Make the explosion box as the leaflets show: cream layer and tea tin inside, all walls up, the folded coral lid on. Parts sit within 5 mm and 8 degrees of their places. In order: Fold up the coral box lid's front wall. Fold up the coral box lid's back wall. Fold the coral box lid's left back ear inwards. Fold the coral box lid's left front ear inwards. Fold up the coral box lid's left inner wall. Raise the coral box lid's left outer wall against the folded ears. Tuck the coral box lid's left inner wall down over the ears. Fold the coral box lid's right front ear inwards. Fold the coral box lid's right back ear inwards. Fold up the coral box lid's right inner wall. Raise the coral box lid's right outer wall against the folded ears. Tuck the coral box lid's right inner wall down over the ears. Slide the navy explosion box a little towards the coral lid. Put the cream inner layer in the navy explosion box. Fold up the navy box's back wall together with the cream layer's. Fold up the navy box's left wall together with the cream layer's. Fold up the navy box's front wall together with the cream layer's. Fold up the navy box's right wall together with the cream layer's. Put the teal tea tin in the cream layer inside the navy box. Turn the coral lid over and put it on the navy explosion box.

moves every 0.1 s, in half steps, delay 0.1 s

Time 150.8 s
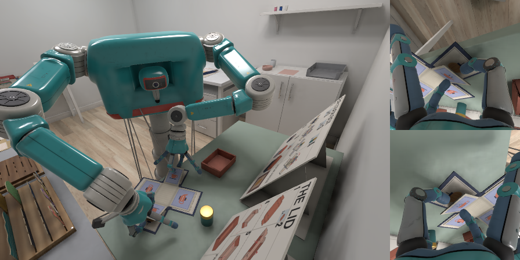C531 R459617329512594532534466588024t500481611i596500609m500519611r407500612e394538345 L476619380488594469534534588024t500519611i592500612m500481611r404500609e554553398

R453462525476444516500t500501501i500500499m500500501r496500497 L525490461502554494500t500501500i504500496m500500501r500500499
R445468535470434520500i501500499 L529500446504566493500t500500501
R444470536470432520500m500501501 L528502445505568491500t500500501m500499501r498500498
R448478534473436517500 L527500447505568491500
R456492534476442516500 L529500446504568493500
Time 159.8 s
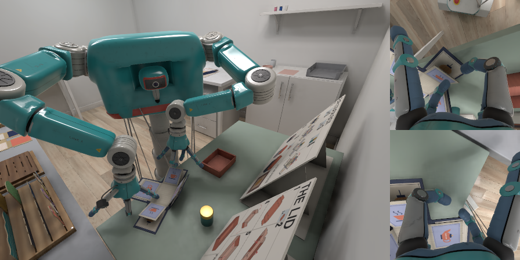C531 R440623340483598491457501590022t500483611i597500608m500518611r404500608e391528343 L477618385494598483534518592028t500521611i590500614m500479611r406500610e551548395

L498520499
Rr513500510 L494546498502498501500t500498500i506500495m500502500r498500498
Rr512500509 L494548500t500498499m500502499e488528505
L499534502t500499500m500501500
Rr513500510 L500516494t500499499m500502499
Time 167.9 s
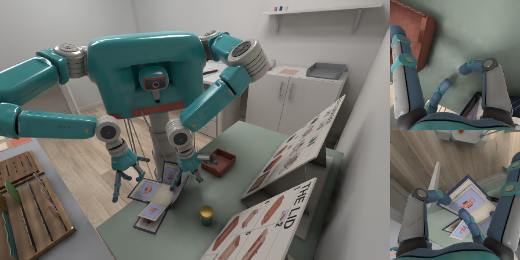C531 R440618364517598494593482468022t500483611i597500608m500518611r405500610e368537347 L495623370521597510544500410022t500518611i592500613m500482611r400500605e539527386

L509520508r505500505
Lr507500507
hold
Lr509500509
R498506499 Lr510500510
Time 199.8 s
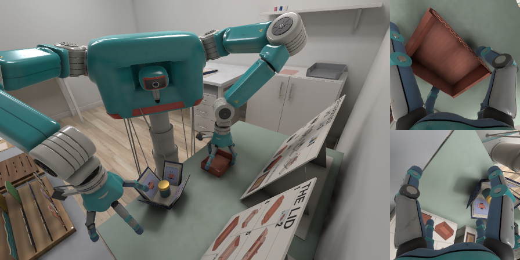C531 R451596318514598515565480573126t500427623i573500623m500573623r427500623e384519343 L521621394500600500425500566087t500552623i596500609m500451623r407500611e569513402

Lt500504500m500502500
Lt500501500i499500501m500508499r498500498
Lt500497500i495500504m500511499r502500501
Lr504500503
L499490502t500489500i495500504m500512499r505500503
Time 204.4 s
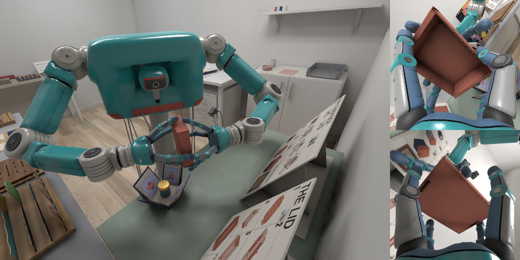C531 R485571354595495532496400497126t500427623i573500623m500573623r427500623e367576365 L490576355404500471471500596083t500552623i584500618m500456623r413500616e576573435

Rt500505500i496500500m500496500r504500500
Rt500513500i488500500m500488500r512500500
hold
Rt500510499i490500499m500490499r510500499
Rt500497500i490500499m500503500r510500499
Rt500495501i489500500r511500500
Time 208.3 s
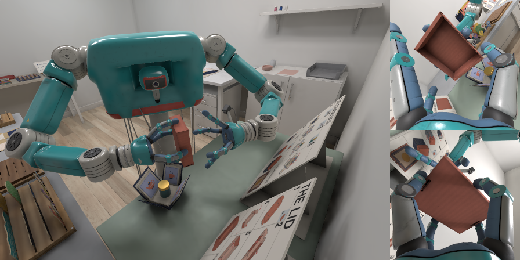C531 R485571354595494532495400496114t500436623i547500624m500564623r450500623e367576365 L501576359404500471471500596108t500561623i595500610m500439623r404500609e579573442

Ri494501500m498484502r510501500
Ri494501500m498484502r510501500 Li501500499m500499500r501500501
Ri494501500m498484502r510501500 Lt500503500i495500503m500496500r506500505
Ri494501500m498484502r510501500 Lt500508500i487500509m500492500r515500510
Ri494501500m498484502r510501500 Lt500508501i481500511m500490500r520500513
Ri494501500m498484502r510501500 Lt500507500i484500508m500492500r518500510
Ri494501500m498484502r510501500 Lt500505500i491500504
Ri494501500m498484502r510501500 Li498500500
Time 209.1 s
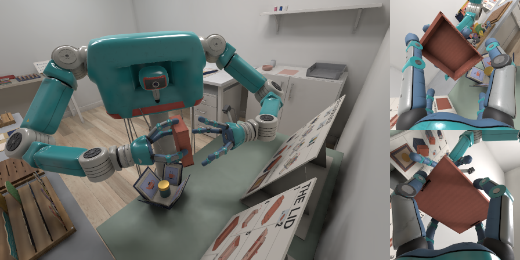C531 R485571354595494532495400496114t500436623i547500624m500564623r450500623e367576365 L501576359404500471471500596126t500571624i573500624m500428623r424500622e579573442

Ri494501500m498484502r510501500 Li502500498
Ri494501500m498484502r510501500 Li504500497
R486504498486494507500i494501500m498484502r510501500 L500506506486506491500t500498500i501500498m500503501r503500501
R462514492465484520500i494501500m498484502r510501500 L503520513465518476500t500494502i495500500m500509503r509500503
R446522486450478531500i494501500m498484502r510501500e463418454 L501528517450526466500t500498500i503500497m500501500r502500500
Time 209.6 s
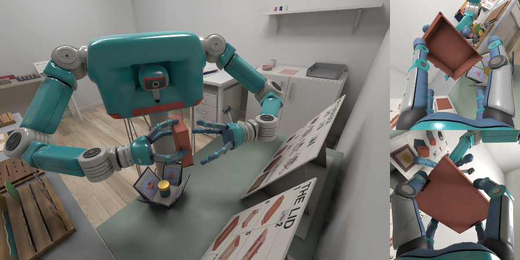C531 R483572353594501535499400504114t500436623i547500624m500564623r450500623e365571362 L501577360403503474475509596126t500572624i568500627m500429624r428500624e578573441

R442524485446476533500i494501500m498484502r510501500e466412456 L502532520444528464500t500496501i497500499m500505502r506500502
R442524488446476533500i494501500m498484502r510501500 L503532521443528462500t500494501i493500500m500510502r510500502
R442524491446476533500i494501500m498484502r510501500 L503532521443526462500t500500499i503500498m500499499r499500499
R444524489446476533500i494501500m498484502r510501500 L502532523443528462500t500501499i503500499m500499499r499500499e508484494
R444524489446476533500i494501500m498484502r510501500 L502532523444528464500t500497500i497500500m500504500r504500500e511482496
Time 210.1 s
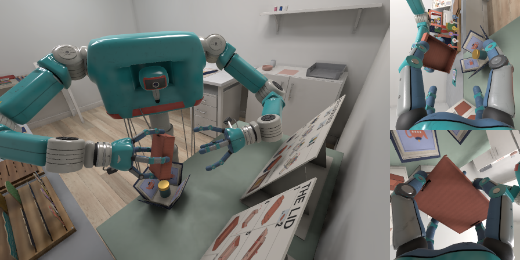C531 R467581350577549541522419554114t500436623i548500624m500564623r450500623e357550353 L502588365404527491510561579117t500567625i564500625m500436626r436500625e579570438

R445526491448476534500i494501500m497484502r510501500 L503530521444528464500t500502499i503500498m500496498r496500498
R447528492449478533500i494501500m497484502r510501500 L500530521443528462500m500496498
R452534491453480528500i494501500m497484502r510501500 L500530521443526462500
R461546493462482523500i494501500m497484502r510501500 L501532524444526464500i503500499
R474542497476488516500t499510502i494501500m497484502r510501500 L501532524444528464500
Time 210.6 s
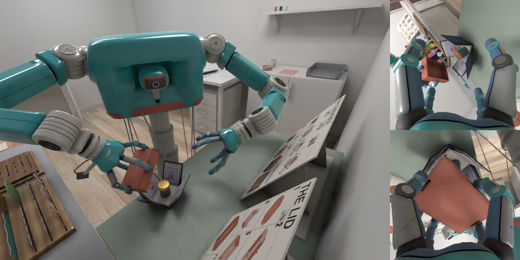C531 R452591346550583523525461588114t500436623i547500624m500564623r450500623e355538351 L503598371417555492551581530124t500569623i568500623m500432624r432500623e582567440

R489520501489496507500t499510502i494501500m497484502r510501500 L502532523444528464500
Rt499510502i494501500m497484502r510501500 L499532523444526464500
Rt499510502i494501500m497484502r510501500 L498532522446524465500
Rt499510502i495501500m497484502r510501500 L491540516453522469500
Rt499510502i495501500m497484502r510501500 L481548507462518473500
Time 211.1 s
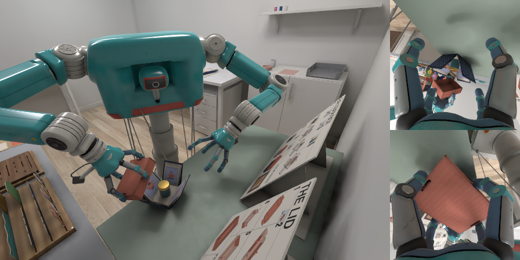C531 R449596346545587518524469592114t500436623i548500624m500564623r450500623e355538351 L503608376435572476576560475125t500569623i569500623m500431623r431500623e584568445

Rt499510502i495501500m497484502r510501500 L479540500474512484500
Rt499510502i495501500m497484502r510501500 L487518500488506493500
Rt499510502i495501500m497484502r510501500
Rt499510502i495501500m497484502r510501500
Rt499510502i495501500m497484502r511501500
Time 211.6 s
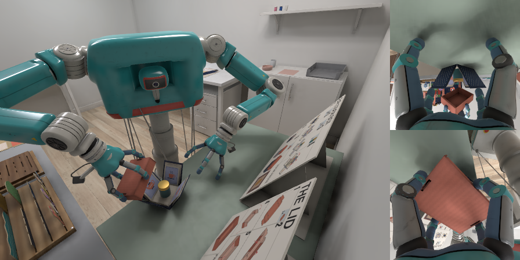C531 R449596346545587518524469592114t500436623i548500624m500564623r450500624e355538351 L500615376441574469579547461125t500569623i569500623m500431623r431500623e582571445

Rt499510502i495501500m497484502r511501500
Ri495501500m497484502r511501500
R502498501i495501500m497484502r510501500
Ri495501500m497484502r510501500
Ri495501500m497484502r511501500
R499498502i495501499m497484502r511501499
Ri495501499m497484502r511501499
R499500502i495501500m497484502r511501500 L500498500501500498500t500495500i496500500m500504500r504500500
R499510502i495501500m497484502r510501499e500502500 L492500494505500491500t500494500i495500500m500505500r505500500
R499522502498500499500t499510501i495501500m497484502r510501499e503504500 L482504487510500482500r505500500
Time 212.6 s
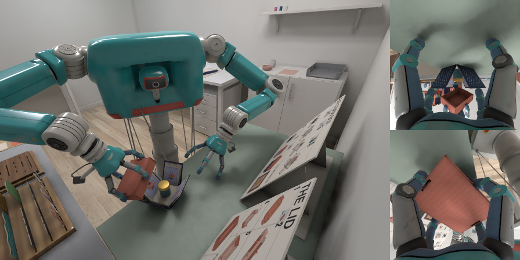C531 R450596346545587518524469592114t500436623i548500623m500564623r450500623e355538351 L500615376442576470580546462120t500567623i567500623m500433623r433500623e581571443

R500528500i495501500m497484502r511501500e500514503 L477504484511500478500t500497500i496500500m500504500r504500500
R500528500498500499500t499510502i495501500m497484502r511501500e500518503 L477504484512500476500t500498500
R502518501t499510502i495502500m497484502r511502500 L477506484512500476500i500500499m500500499r501500500
R506508505t499510502i495502500m497484502r511502500 L477504484510500479500t500498501i494500501m500506501r507500501
R515496510495498509500t499510502i495502500m497484502r511502500 L479500488505500491500t500499500i497500500m500503500r503500500
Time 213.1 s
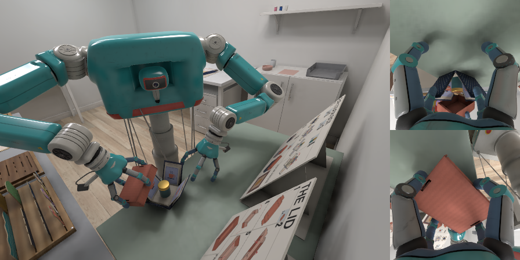C531 R450603346546587517524469592114t500436623i548500623m500564623r450500623e356541351 L494618371459589479588533465110t500562623i562500623m500438623r438500623e572572427

R524486515492498519500t499510502i495502500m497484502r511502500 L481498492499500504500t500499500i496500500m500504500r503500500
R530484514492500519500t499510502i495502500m497484502r511502500 L482496493494500510500t500494501i492500501m500508501r507500501
R528486513493502515500t499510502i495502500m497484502r511502500 L481494492494500510500t500496500i496500500m500504500r504500500
R522490514495500512500t499510502i495502500m497484502r511502500 L480494493494500510500i496500500m500504500
R522490514497500510500t499510502i495502500m497484502r511502499 L484496494494500510500t500498499i497500499m500503499r502500499
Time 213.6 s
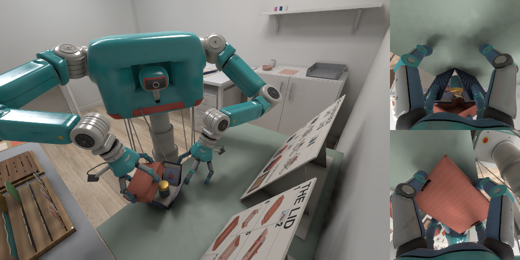C531 R456601349534593512527479594114t500436623i548500623m500564623r450500624e368538347 L489617368455586477587536465097t500557624i554500624m500446624r446500624e570574426

R521490512496500507500t499510502i495502500m497484502r511502499 L488496495494500510500t500497499i497500499m500503499r503500499
R518492510498500506500i495502500m497484502r510502499 L488496495494500510500t500496500i496500500m500504500r503500500
R515494510499500504500t499510502i495502500m497484502r510502500 L487496497494500510500t500496500i496500500m500503500r504500500
R515494510497500503500t499510502i495502500m497484502r510502500 L488496495494500510500t500496500i495500500m500505500r505500500
R515494510497500503500t499510502i495502500m497484502r510502500 L488496495494500510500t500496500r505500500
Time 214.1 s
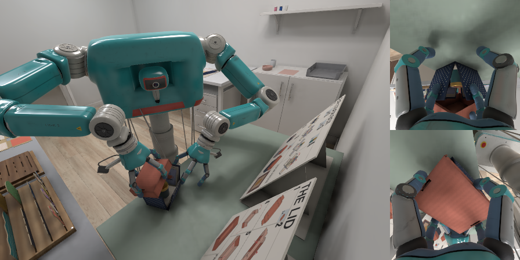C531 R461600352527596510528482594114t500436623i548500623m500564623r450500623e376537345 L485617367447580473583542463087t500552623i549500623m500451623r451500623e569576429

R515494510499500504500t499510502i495502500m497484502r511502500 L487496494495500512500t500493500i495500500m500505500r505500500
R516496509i495502500m497484502r511502499 L485496496495500512500t500496500i496500500m500504500r504500500
R515496507i495502500m497484502r511502499 L487498497494500510500t500494500i495500500m500505500r505500500
R514496509i495502500m497484502r511502499 L487498497494500510500t500496500i495500500m500504500
R511496509497500500500t499510502i495502500m497484502r510502500 L488498495495500509500t500495500
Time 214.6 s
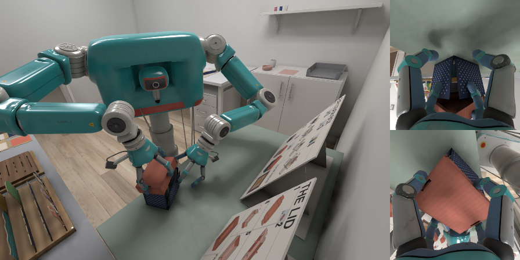C531 R465599354525596509529484594114t500436623i548500623m500564623r450500623e381537344 L482617365439573469578549461073t500545623i543500623m500458623r458500623e568579431

R509500505496500507500t499510502i495502500m497484502r510502500 L493498496498500506500t500498500i496500500m500504500r504500500
R507504504494500516500t499510502i495502500m497484502r510502500 L496500499t500494499i491500499m500509499r509500499
R506506502493500520500t499510502i495502500m497483502r511502500 L499502502t500498500i499500500m500500501r499500500
R505506504492500522500t499510501i495502500m497484502r511502499 L500502503i502500500m500498500
R505506504491500524500t499510501i495502500m497484502r511502499 L500502503
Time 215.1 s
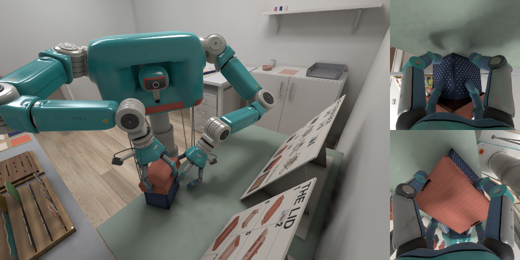C531 R467601354513599504530492595114t500436623i548500623m500564623r450500623e391535344 L480617364436570468576551460062t500539623i536500623m500463623r463500623e567580432

R505506504489500522500i495502500m497484502r511502499 L505504504t500501500r497500500
R502506501494500513500t499510502i494502500m497484502r510502500 L517502511r498500500
R497510500t499510502i494502500m497484502r510502500 L531498519
R494516498t499510502i494502500m497484502r510502500 L539492522
R496520499t499510502i495502500m497484502r511502500 L542490522r501500500
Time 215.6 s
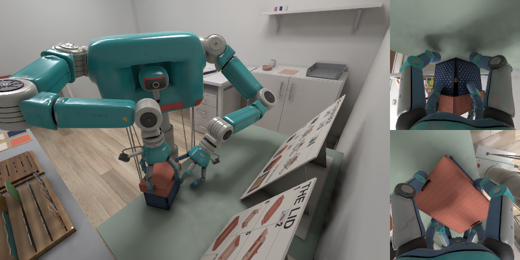C531 R467604354500600499531501595114t500436623i548500623m500564623r450500623e397535345 L485618367436570468576551460067t500540623i540500623m500460623r459500623e572578436

R498520499t499510502i495502500m497484502r511502500 L537490521
R499516502t499510502i495502500m497484502r511502500 L530490517
R499508502t499510502i495502500m497483502r511502500 L515492510
Rt499510502i495502500m497484502r511502499
Rt499510502i495502500m497484502r511502499
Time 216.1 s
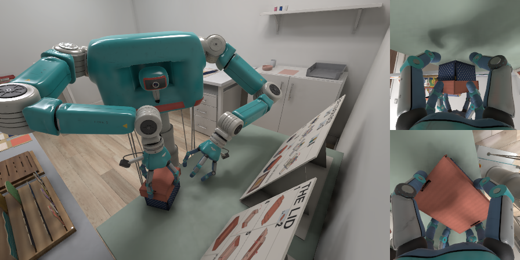C531 R467608354500600499531501595114t500436623i548500623m500564623r450500623e397537345 L493616371436570468576551460067t500540623i540500623m500460623r460500623e577575441

Rt499510502i495502500m497483502r511502500 L500498500
Rt499507502i496501500m498488502r508501500
Rt500503501i499500500m499496501r503501500
Rt500499500i501500500m500501500r499500500
Rt500498500i502500500m500502500r498500500
Rt500497499i503500500m500503500r497500500
Rt500496499i505500500m500504500r496500500
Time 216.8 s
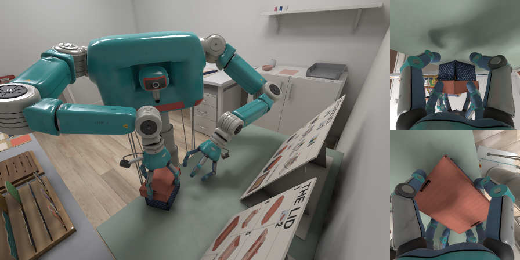C531 R467608354500600499531501595120t500433623i550500623m500566623r448500623e397537345 L493616371436570468576551460067t500540623i540500623m500460623r460500623e577575441

Rt500492499i520500500m500506500r483500500
Rt500494500i521500500r481500500
Ri517500499
Rt500501501
hold
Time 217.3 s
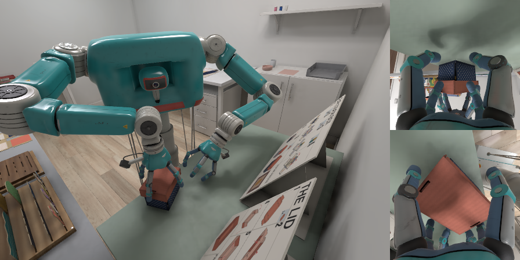C531 R467608354500600499531501595126t500427623i573500623m500573623r427500623e397537345 L493616371436570468576551460067t500540623i540500623m500460623r460500623e577575441

hold
R499492502
R499462502
R498436496500502500500e492458494 L496494505501496498500t500503500i504500500m500497500r497500500
R484448466505512497500 L482482524514478496500
R467474436509522495500 L468468544528458492500t500504500i504500500m500496500r496500500
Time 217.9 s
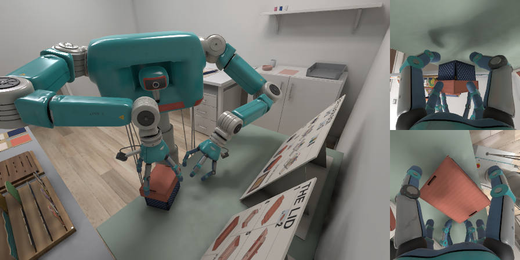C531 R466599351501600501534499594126t500427623i573500623m500573623r427500623e394531344 L492615373439572467579552467070t500542623i542500623m500458623r458500623e576576441

R458490420512526495500 L462460552533446489500t500505500i505500500m500495500r495500500
R460492420514526493500 L463458550536442488500
R462492421512528492500 L464460549535442490500t500506500i506500500m500494500r494500500
R459492421512528492500 L464460549535444490500t500503500i504500500m500496500r496500500
R458490420511526493500 L465462551536444488500t500506500i506500500m500493500r493500500
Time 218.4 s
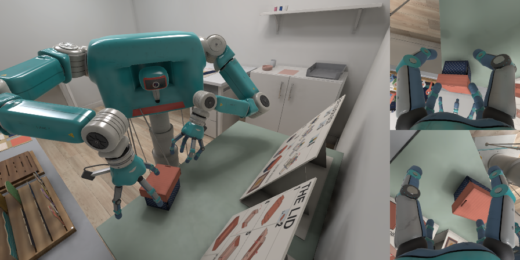C531 R455597329510599512556485581126t500427623i573500623m500573623r427500623e381532344 L482605386465588468586544527084t500549623i548500623m500452623r452500623e561586433

R462490427512524495500 L465462551536444488500t500503500i504500500m500496500r496500500e416506429
R478492455508516496500 L463462550536444488500t500511500i511500500m500489500r489500500e429482417
L467466545535448490500t500517500i518500500m500483500r483500500e451454406
L480478530522466492500t500518501i519500500m500481500r481500500e477456434
Lt500511500e495480475
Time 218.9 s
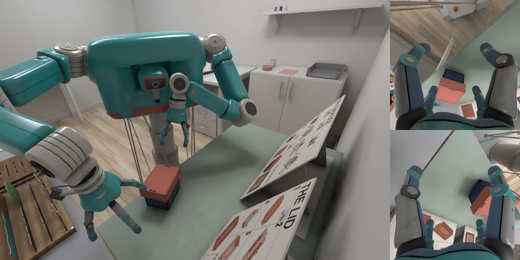C531 R450596319514598516565478573126t500427623i573500623m500573623r427500623e379533344 L475596398486598484566521572120t500567624i567500624m500434624r433500624e545580413

Lt500506499
L500498503t500502499
hold
hold
hold
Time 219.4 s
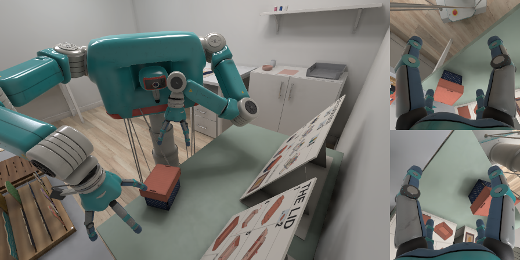C531 R450596319514598516565479573126t500427623i573500623m500573623r427500623e379533344 L475596399487598484565521573126t500573623i572500623m500427623r427500623e545580412

hold
hold
hold
hold
hold
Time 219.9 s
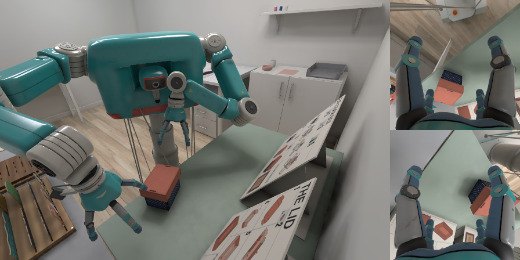C531 R450596319514598516565479573126t500427623i573500623m500573623r427500623e379533344 L475596399486598484565521573126t500573623i572500623m500427623r427500623e545580412

hold
hold
hold
hold
hold
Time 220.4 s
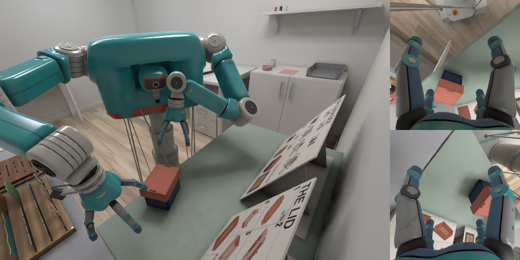C531 R450596319514598516565479573126t500427623i573500623m500573623r427500623e379533344 L475596399486598484565521573126t500573623i572500623m500427623r427500623e545580412

done
